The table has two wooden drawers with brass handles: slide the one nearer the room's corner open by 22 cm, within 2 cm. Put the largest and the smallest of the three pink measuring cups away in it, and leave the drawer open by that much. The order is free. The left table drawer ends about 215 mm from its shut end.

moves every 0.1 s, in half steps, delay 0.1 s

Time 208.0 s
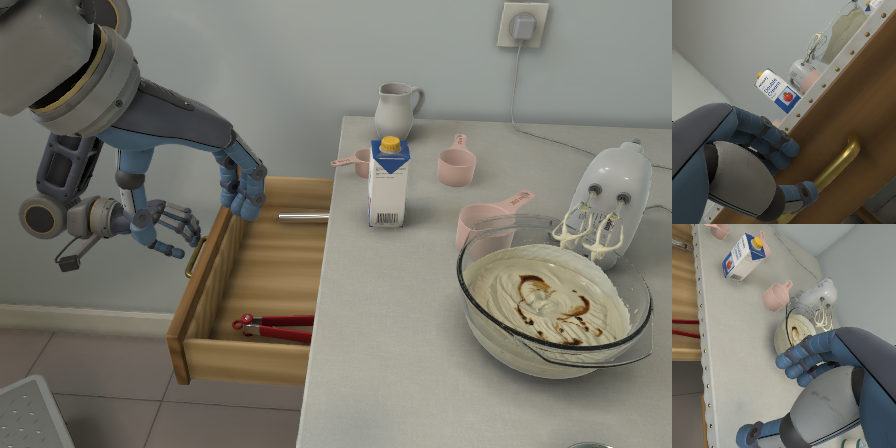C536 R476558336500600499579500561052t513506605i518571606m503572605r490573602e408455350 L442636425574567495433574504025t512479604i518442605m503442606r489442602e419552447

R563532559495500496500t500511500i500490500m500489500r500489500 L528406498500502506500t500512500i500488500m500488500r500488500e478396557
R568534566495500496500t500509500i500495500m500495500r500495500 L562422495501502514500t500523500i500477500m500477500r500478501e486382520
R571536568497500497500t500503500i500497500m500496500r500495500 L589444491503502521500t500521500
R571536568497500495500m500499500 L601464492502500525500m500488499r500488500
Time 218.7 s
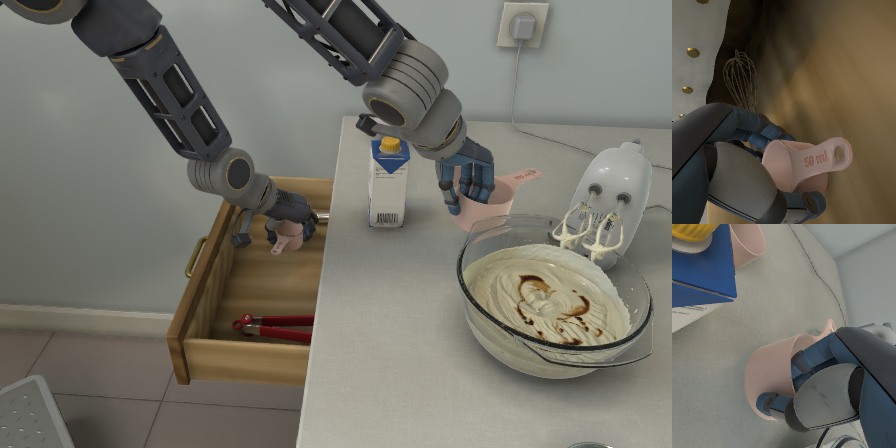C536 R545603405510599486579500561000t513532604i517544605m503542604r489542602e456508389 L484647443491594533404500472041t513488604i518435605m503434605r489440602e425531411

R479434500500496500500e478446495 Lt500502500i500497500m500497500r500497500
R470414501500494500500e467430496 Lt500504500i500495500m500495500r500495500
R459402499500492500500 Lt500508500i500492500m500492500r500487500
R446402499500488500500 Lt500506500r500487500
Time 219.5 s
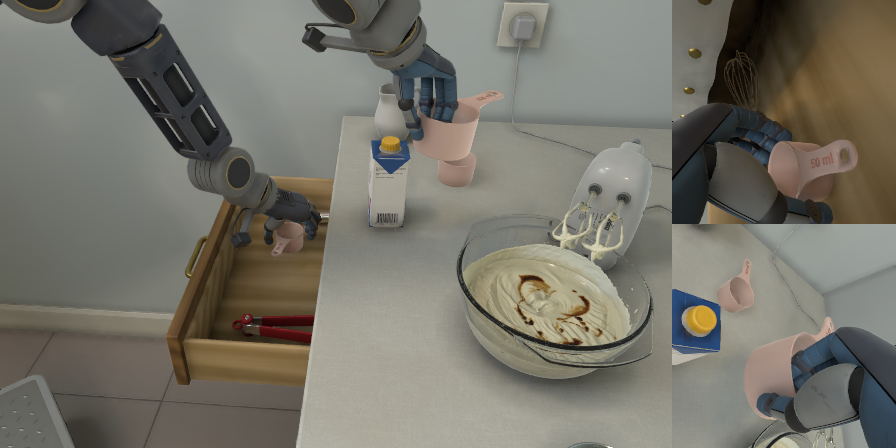C536 R529575406512598488572500570000t512532604i517544605m503542603r490542603e440479385 L484646443491594533404500472059t513497604i518425606m503425605r489425602e425529411

R385508499500476500500e464454440 L499412504
R385516499500474500500 L498400512499504502500t500502500i500497500m500497500r500497500
R386524498500476500500 L500398531499510502500t500514499i500489500m500486500r500485500
R389534500500476500500 L501408554500518500500i500489500m500486500
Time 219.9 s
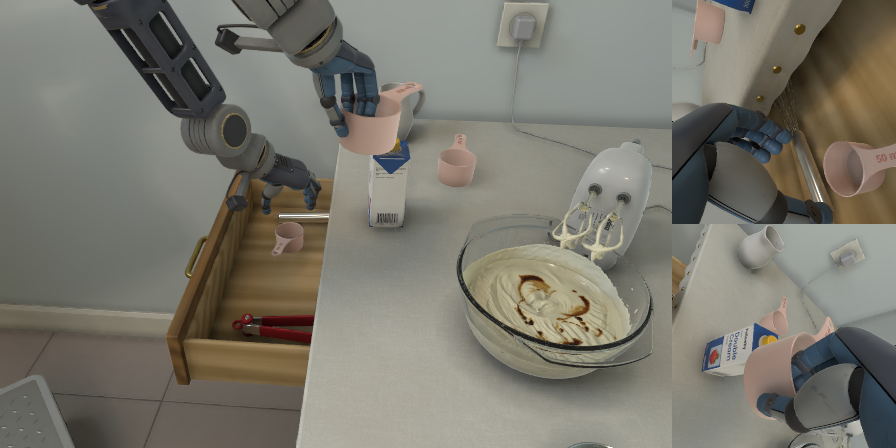C536 R503574405515598490557499582000t512532604i517544605m503542603r490542603e431468373 L484627444491594533404500473060t513497604i518425606m503424605r489424602e422514410

R397552501499478502500 L503424571500522500500i500491498
R409568499499480502500 L504438579500526500500
R428584499500484500500 L503454571500524500500
R446596499500488500500 L502466557500518500500
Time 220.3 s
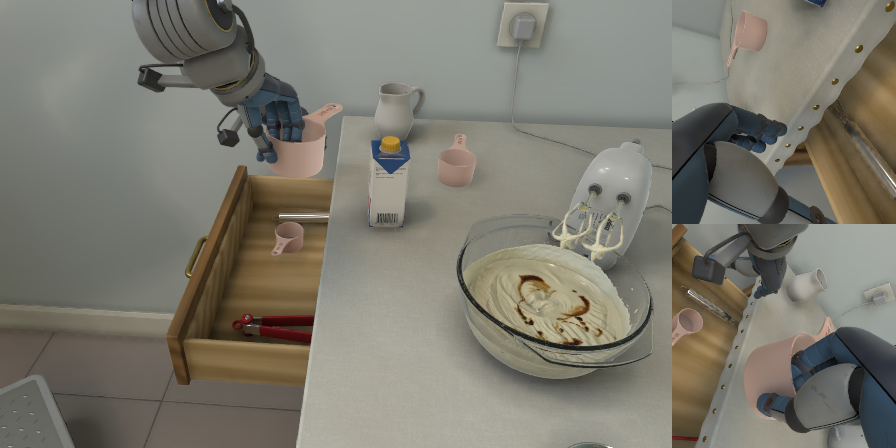C536 R481585405515598492544500590000t512532604i517544605m503542603r490542603e429467374 L485611458496594534401500488081t513510603i518414605m503411606r489410602e416500427

R464604499 L502478531500512500500
R480608499500496500500 L500490513
R490612499
R496614499
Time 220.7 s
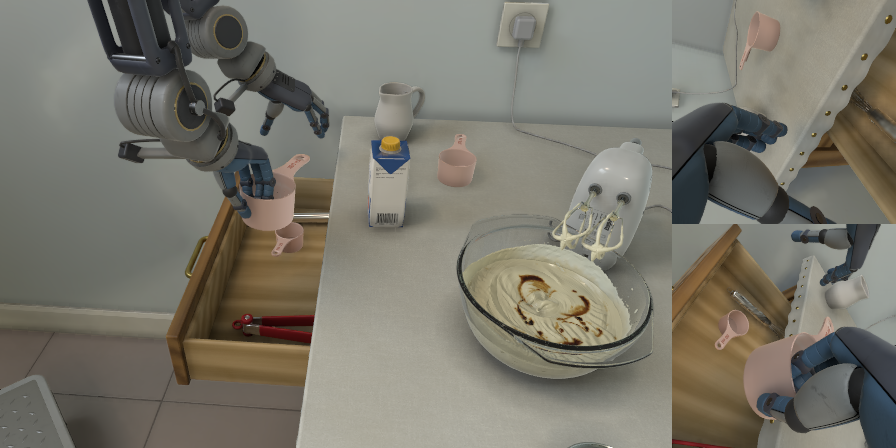C536 R474604405516599493539500592000t512532604i517544605m503542603r490542603e443481383 L485606466499594534400500498081t513510603i518415605m503411606r489410602e412497438

R498610499
R498606499e545610530
R497592500
R497572500
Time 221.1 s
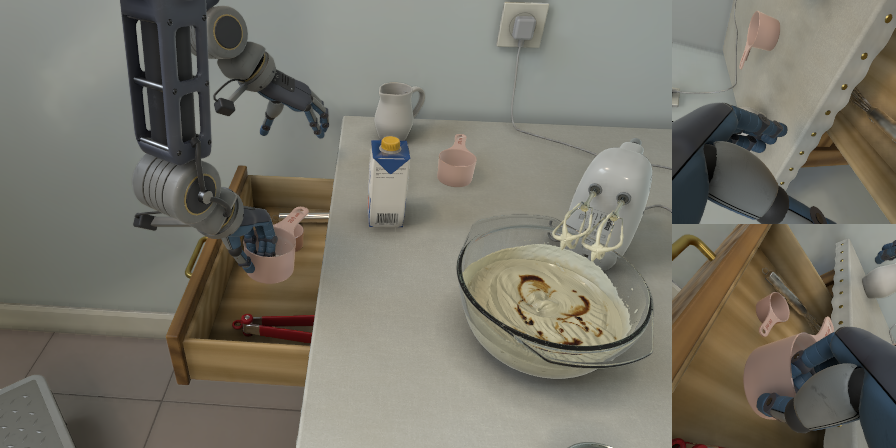C536 R473631405516599493538500592000t512532604i517544605m503542603r490543603e455504390 L485606466499594534400500498081t513510603i518415605m503411606r489410602e412497438

R500548500 L497498500
R500530500
R498514499
R497504500 L498498499
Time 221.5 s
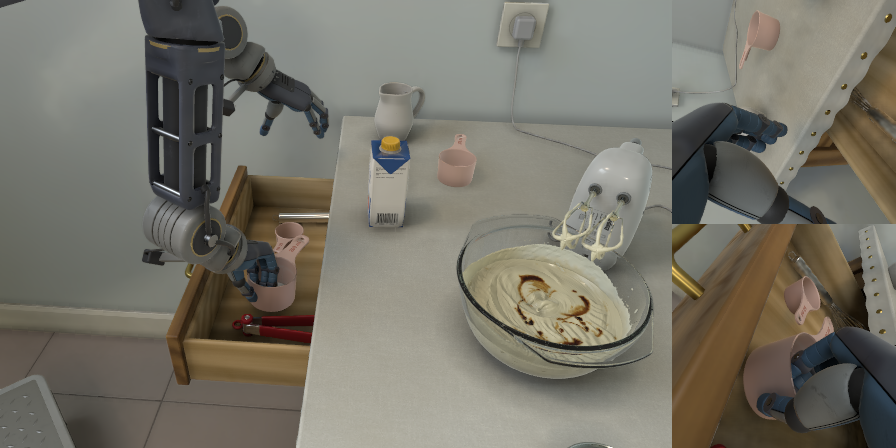C536 R473643405516599493538500592000t512532604i517544605m503542603r490543603e458517392 L485607466499594534400500498081t513510603i518415605m503411606r489410602e412497438

hold
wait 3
R498498499t498507497i500495498r500497499
Rt499502500i500499500m500499500r500499500
Rt500499500i500502500m500502500r500502500
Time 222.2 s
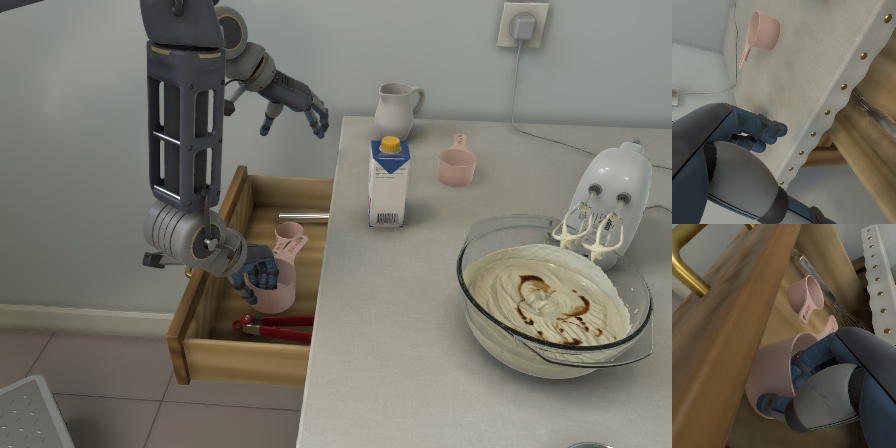C536 R473644405516599493538500592000t512531604i517544605m503542603r489542603e459517392 L485607466499594534400500498081t513510603i518415605m503411606r489410602e412497438

Rt500497500i500504500m500504500r500504500
Rt500494500i500509500m500509501r500508500
Rt500492500i500510500m500510502r501509500
Rt500496500i501507500r500507499
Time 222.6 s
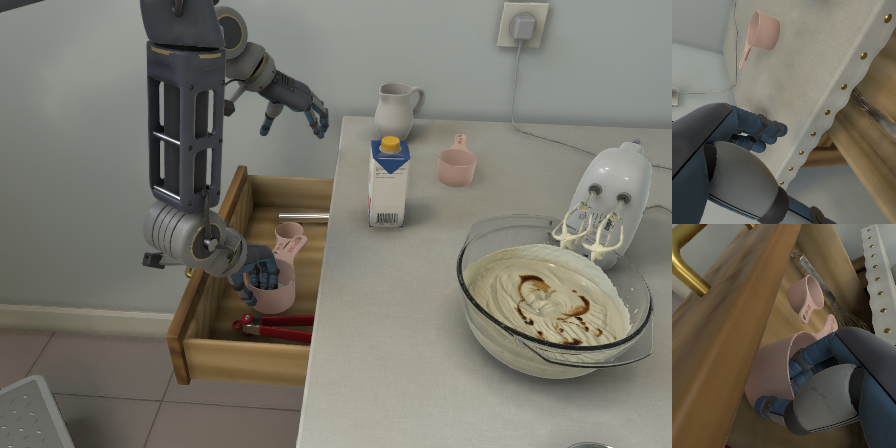C536 R473644405516599493538500592004t513529604i517547605m503544603r489545603e459517392 L485607466499594534400500498081t513510603i518415605m503411606r489410602e412497438

Ri501502500m500505501r500506499
R500494500
R500480500r500502500
R498462499
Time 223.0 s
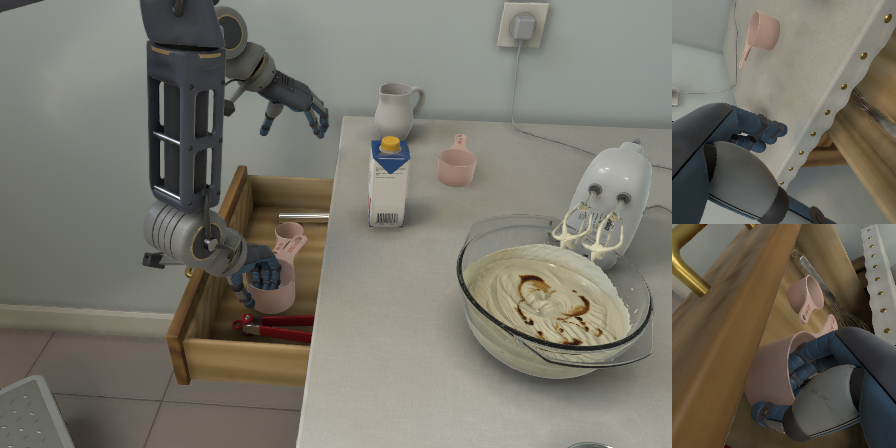C536 R473644405516599493538500592018t513524604i518555606m503554605r490555602e459517392 L485607466499594534400500498081t513510603i518415605m503411606r489410602e412497438

R498444499
R498428499
R500410497
R498400493t500492500i500508500m500509500r500508500
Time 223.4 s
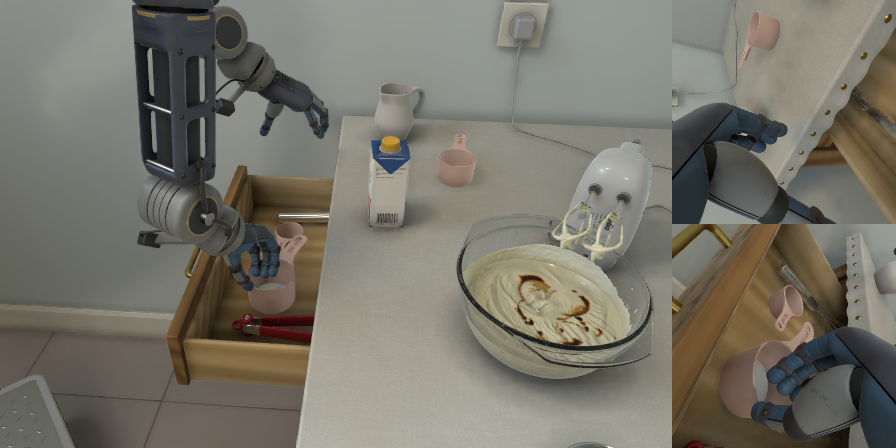C536 R473635405516599493538500592018t513524604i518555606m503555605r490555602e455506390 L485607466499594534400500498081t513510603i518415605m503411606r489410602e412497438

R497398482t500480500i500520500m500518500r500520500
R495402469t500469500i500530500m500525501r500525501
R495412456t500473499m500526500r500521501
R495426454i500513498m500518499r500514499
